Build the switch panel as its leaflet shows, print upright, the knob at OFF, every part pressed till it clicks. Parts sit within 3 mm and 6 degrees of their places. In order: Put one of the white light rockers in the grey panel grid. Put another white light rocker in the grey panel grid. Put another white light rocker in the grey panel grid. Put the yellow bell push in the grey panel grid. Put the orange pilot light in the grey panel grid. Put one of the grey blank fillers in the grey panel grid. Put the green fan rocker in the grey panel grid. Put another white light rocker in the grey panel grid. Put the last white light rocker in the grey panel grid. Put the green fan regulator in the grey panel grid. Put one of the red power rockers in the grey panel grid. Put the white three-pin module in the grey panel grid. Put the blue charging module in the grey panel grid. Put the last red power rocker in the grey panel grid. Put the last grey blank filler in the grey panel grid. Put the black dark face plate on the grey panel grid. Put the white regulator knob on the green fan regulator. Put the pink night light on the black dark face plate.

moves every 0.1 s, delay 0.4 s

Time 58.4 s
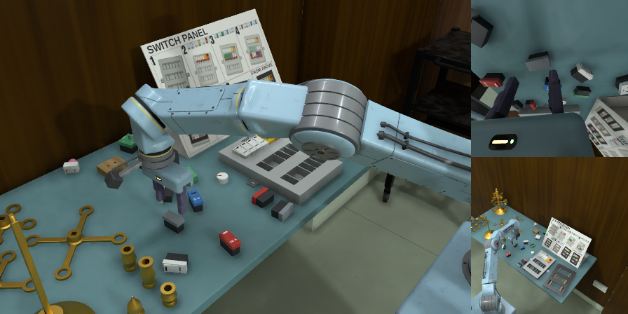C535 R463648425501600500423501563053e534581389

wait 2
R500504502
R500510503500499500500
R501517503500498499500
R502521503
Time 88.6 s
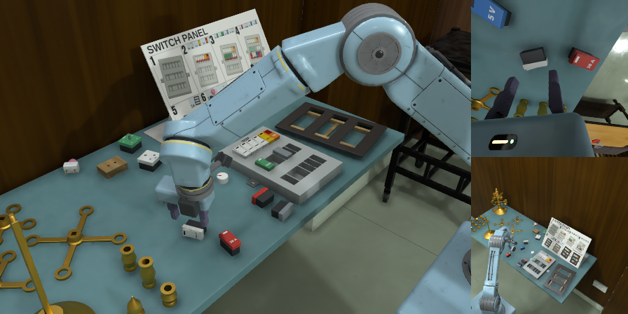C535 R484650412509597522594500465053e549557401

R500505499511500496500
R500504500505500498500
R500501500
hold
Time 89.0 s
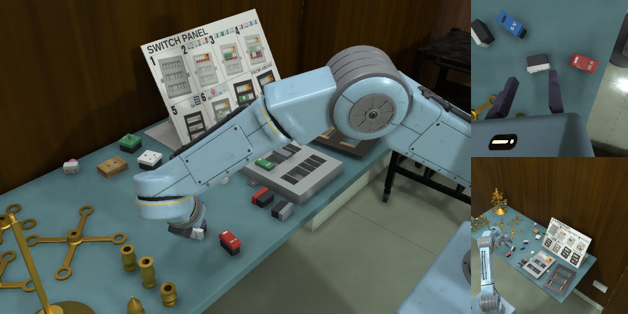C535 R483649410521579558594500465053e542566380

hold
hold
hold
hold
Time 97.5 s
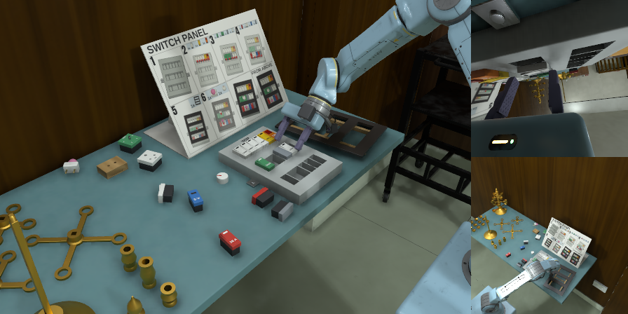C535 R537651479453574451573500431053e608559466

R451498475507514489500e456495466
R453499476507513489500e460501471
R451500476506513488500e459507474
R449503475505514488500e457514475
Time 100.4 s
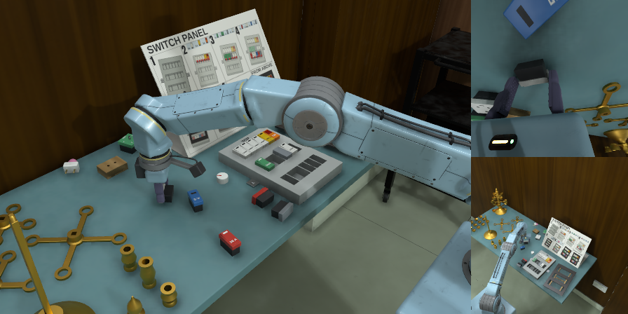C535 R459661441501600500500500400053e534593417

hold
R500500500500500500485
hold
hold
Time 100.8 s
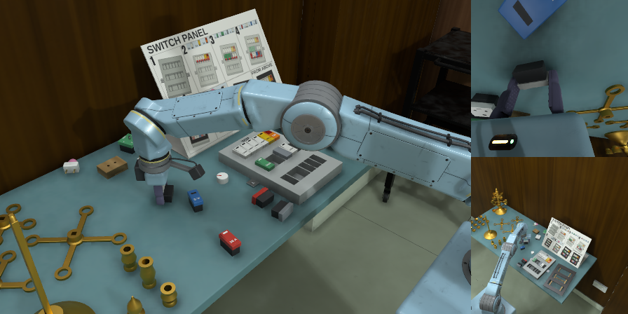C535 R458662441501600500500500400048e534595417

hold
hold
hold
hold
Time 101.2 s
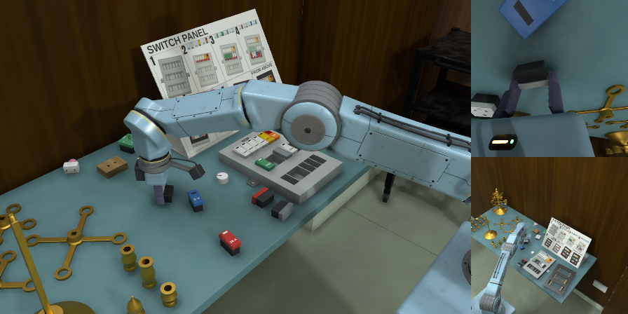C535 R458662441501600500500500400044e534595417

hold
R500492500
R502483499
R511476495500499501500
R521474490500499500500
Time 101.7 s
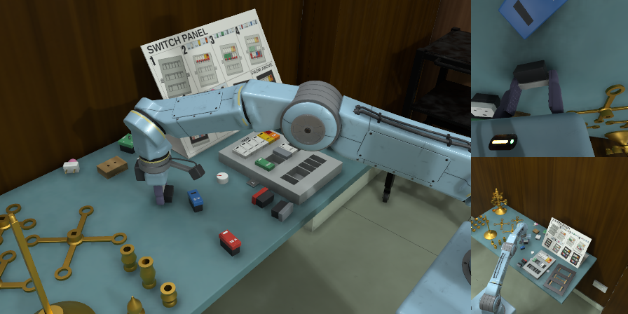C535 R458662441501600500500500400043e534595417

R529477486
R533487482500499500500
R536493481
R541496480
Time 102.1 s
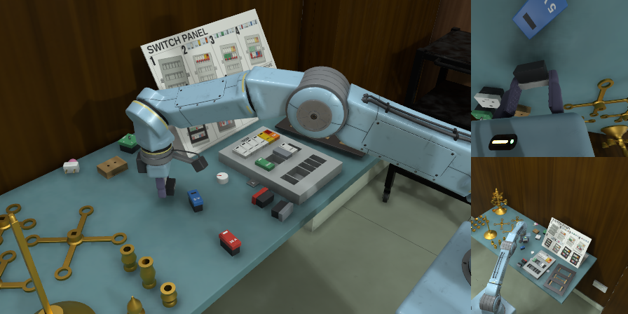C535 R461655440500600500501500400043e536588416

R546501478500499499500
R549506476
R548513476500499499500
R541519480
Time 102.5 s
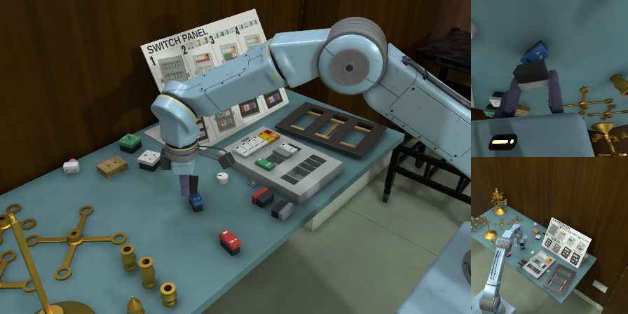C535 R476649433500600500502500400043e546566413

R528524486
R514524493
R505519498
R502511500500499500500
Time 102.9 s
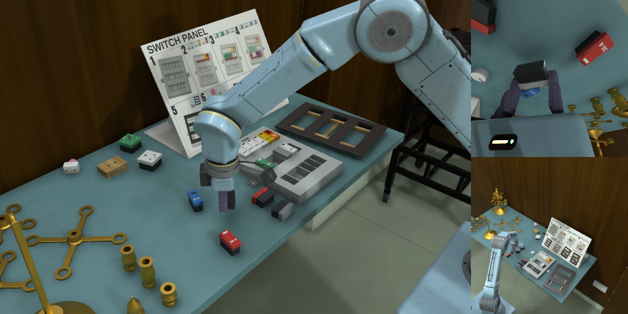C535 R496653423500600500503500400043e556551408

R500505500
hold
hold
hold
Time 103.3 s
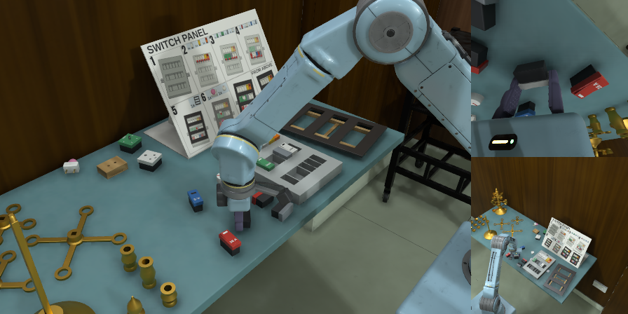C535 R502662420501600500503500400043e556551407

R500501500500500500510
R500501500500500500509
hold
hold
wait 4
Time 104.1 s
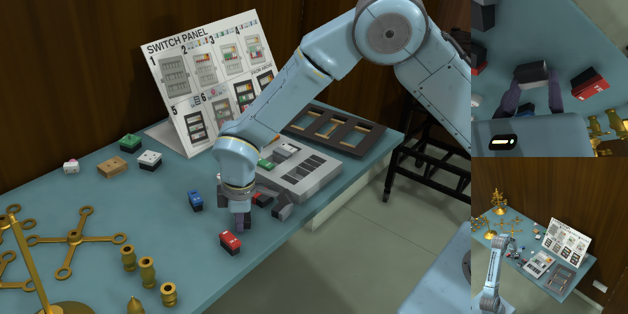C535 R502662420500600500504500400043e555552408

R499493499
R499485499500500499500
R499479498500500495500
R498478499500500489500
R497482499501500483500
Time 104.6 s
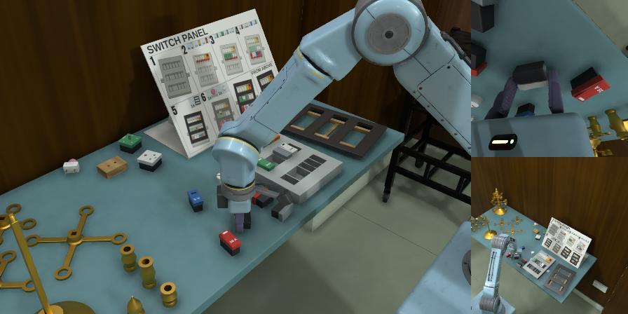C535 R502663420501600500504500400053e555552408

R497487499501500480500
R496490499501500478500
R496492500501500477500
R496495500500500477500
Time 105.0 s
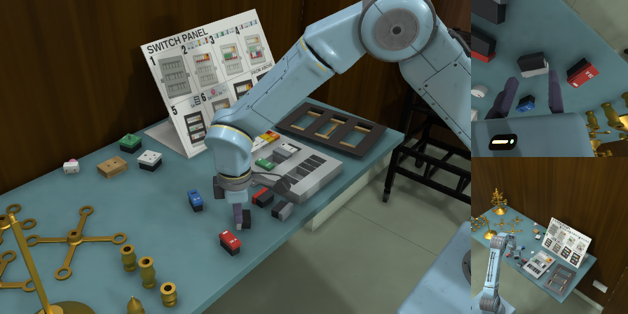C535 R502655419508600500504500400053e556550406

R496498500500500478500
R497501501501500481500
R498504500501500485500
R499505499500500489500
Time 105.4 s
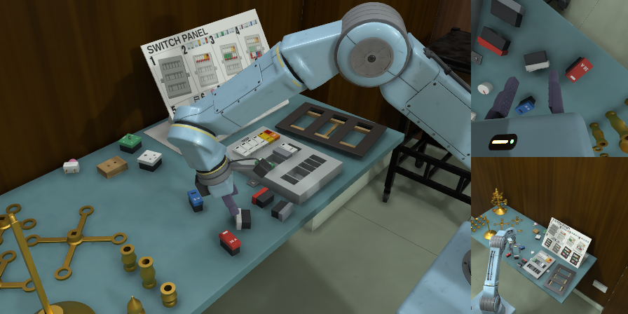C535 R500650419539592502504500400053e547560403

R499505500500500493500
hold
hold
R501501500
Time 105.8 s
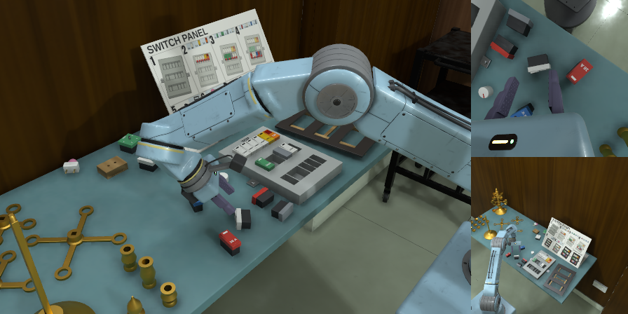C535 R499649419563578502503500400053e538574401

hold
hold
hold
hold
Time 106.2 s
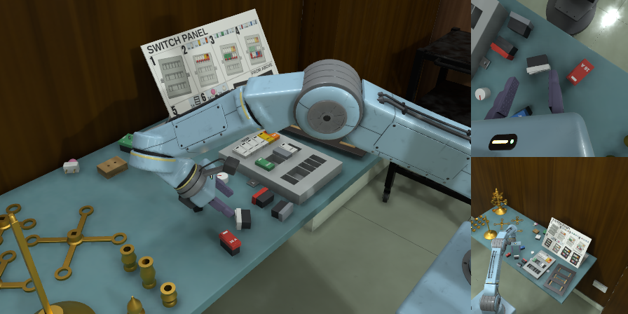C535 R498651419567574502503500400053e536579401

hold
R500503500
R500507501
R502513501
R504517501
R505517500
R505515500
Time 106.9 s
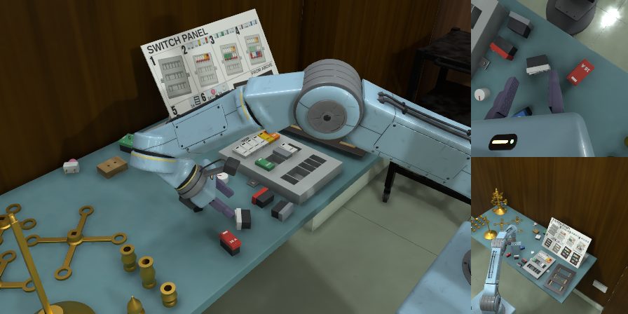C535 R498651419567574502503500400053e536579401

R505510500
R503506500500500500495
R501502501
R500501501
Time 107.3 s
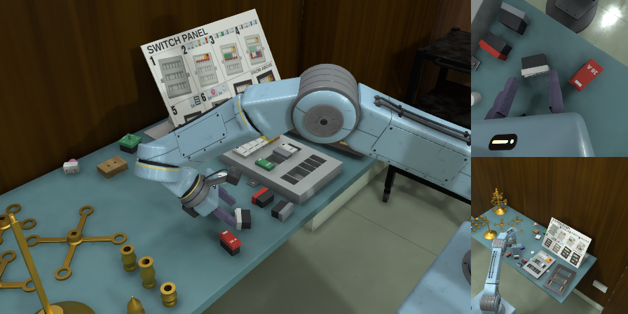C535 R500658419567574502503500400053e535581402

R500500501500500500485
hold
hold
hold
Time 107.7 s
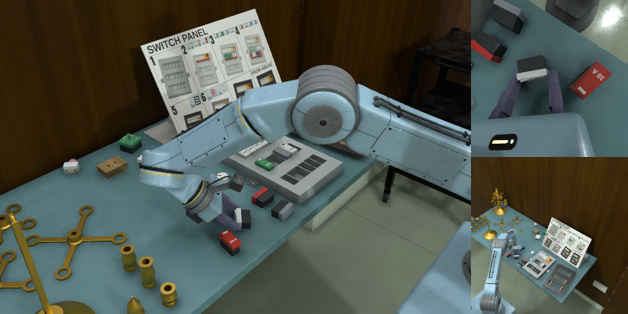C535 R501661419567574502503500400048e535582402

hold
hold
hold
hold
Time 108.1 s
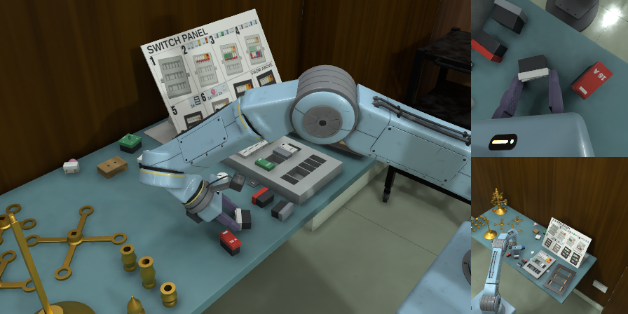C535 R501661420567574502503500400044e535582402

R500493500
R501485502500499501500
R505480508499496508500
R510479516498492515500
R517480525498489521500e538444520
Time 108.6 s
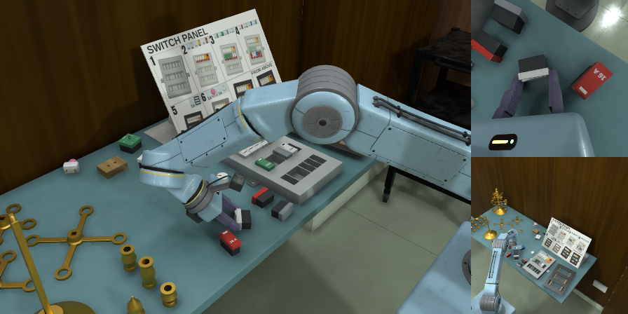C535 R501661420567574502503500400043e535582402

R520482532497488524500e547444527
R524483538494487525500
R525484541493487526500
R523487539493488524500
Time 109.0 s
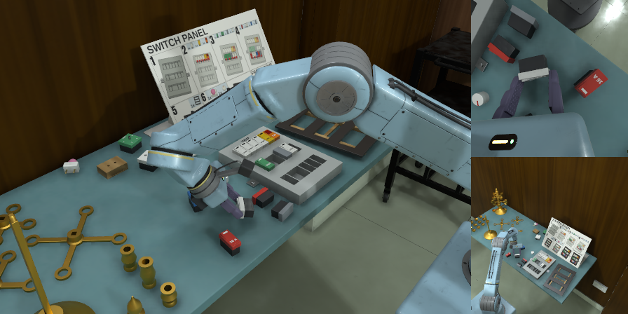C535 R503653423558581505510499400043e541570404

R522488537493489522500
R520490534492489520500
R521491535491489520500e541487528
R522492536491490519500e538492527
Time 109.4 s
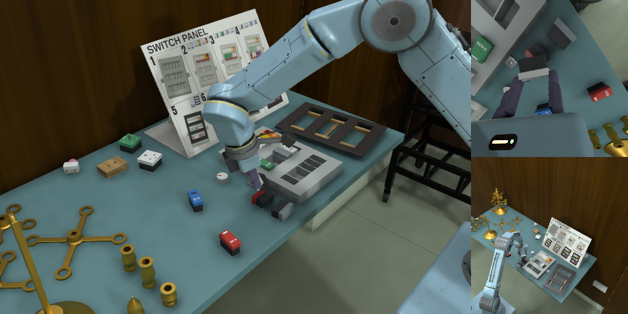C535 R513646439525597506529499404043e562548416

R520493535490490518500e535498528
R519495533489490517500e531504530
R519496533489490517500e533509536
R520498533487489517500e536517544
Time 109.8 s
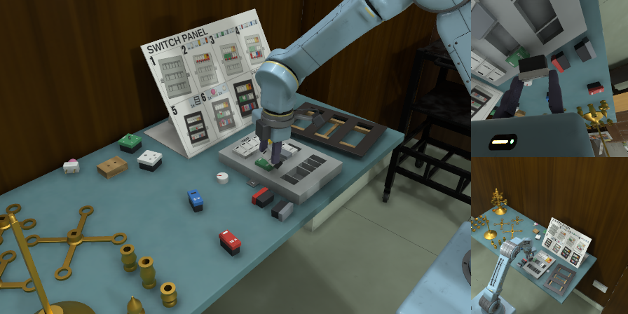C535 R523642454494600496545499411043e582539429

R520499533486489517500
R518502530486489517500
R516506526486489517500
R511511518489492512500
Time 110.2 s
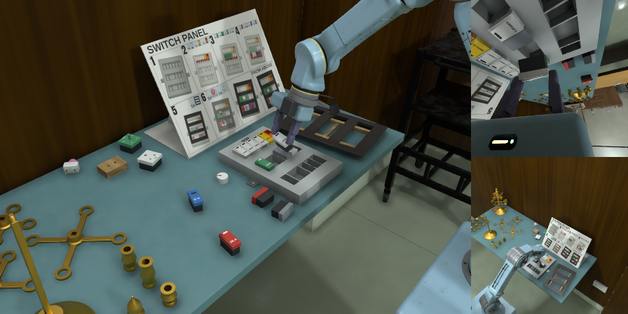C535 R532639469471593478558499418043e597540442

R504513508494496505500
R500509500
R500504499500500500500
hold
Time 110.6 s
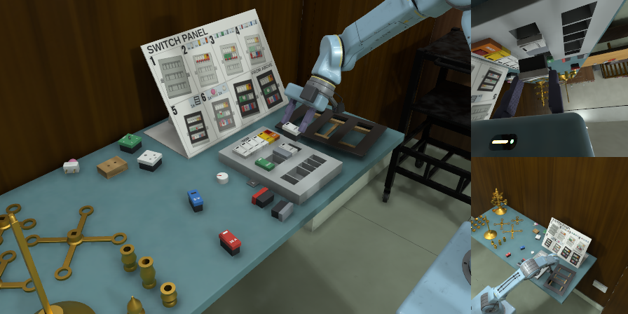C535 R540640481455577455571500430043e611553462

hold
hold
hold
hold
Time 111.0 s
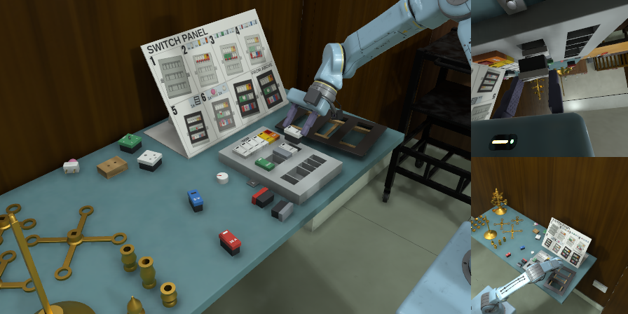C535 R541644484453572449573499432043e613558467

R500502501501500500500
R501504501
R501509500501500499500
R501514500
R500516500500500500500
R500514500
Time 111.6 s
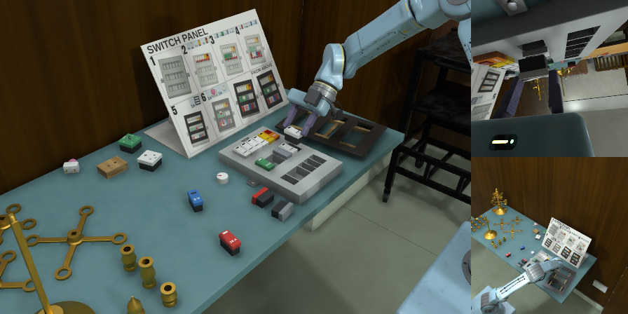C535 R541645484453573450573500432043e613558467

R500508500
R499504500
hold
hold
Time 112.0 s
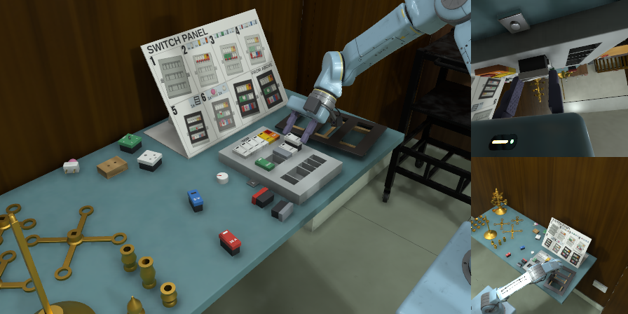C535 R541650483454573450573500432043e613561469

R499508500
R499514500
R499517500
R499516500
R499517500
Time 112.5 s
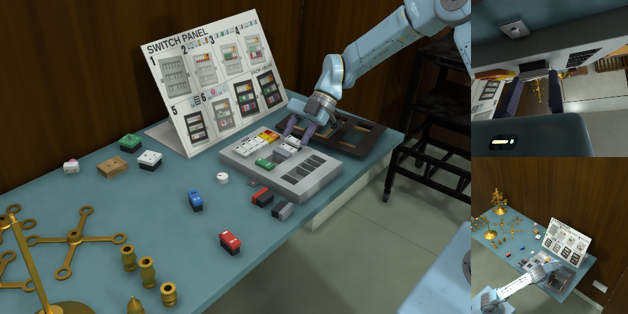C535 R541651483453573450573500432043e613562470

hold
hold
R499505500
R499500500
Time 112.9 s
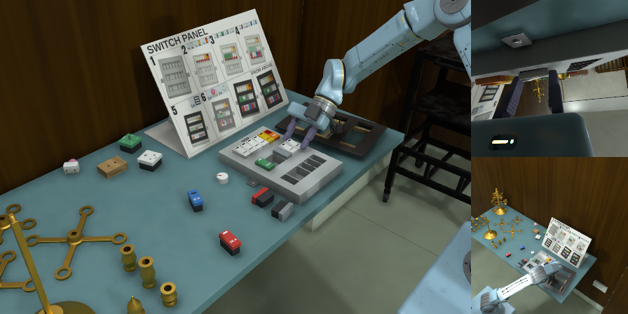C535 R541655484452572450573502432044e613564471

R499498500
R499498500499500498510
R499498500500500499509
R499498501500500499500
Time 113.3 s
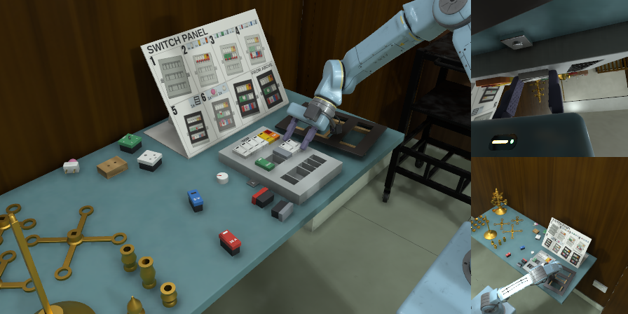C535 R541655484452572450573502432043e613564471

hold
R499499501
hold
hold
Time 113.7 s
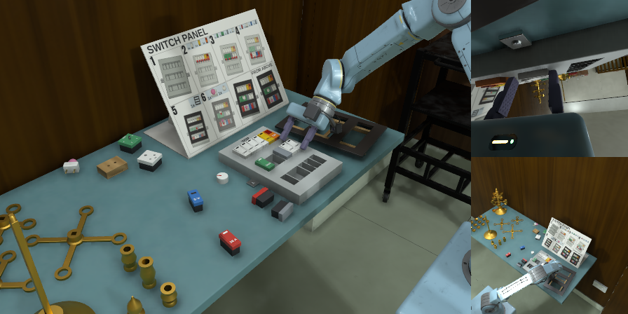C535 R541654483453573450573500432053e613564471

R500492500
R497483499501502500500
R482477496502509498500
R464477492503518496500
R447483488504522495500
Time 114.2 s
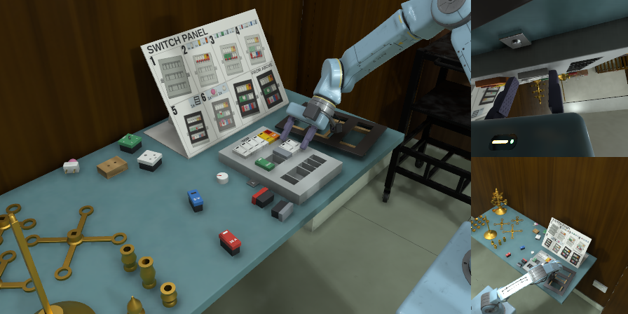C535 R541654483454573450573499432053e612564471

R439490487504524495500
R435495488503524494500
R436498489503523494500
R438500490503521494500
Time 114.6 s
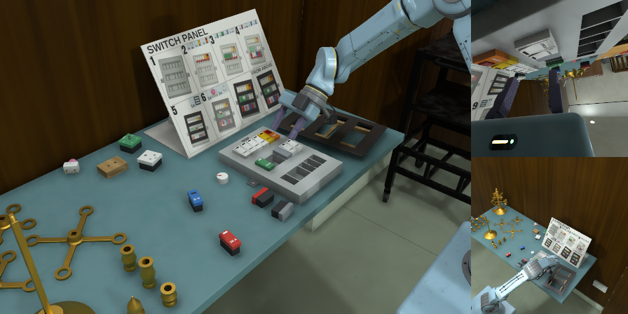C535 R531645481449576461560499420053e609556464

R442501491502519495500
R443502493501519495500
R444504493501520494500
R443506492501520494500
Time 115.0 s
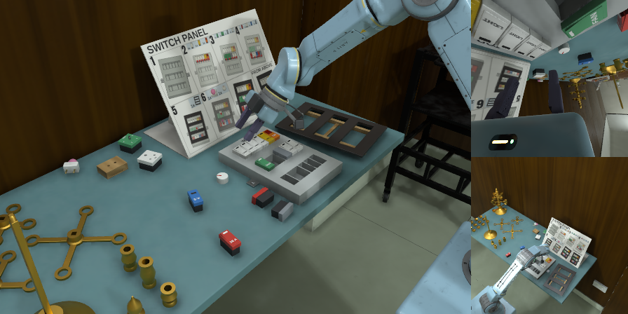C535 R503643476446582483529500404053e589552452

R443507493501520494500
R445509495500520494500
R450510495500519495500
R458512495500517496500
